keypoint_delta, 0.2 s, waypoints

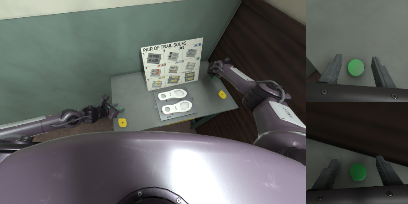R 509 621 569, 61 67 43, 58 0 -81, 65. L -222 621 274, 36 77 52, 82 0 -57, 50. Base. Camera 1533, 0 89 45, 100 0 0

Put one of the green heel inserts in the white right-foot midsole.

R500500500508500488492500510 L500509501500502498500502498 B500500500
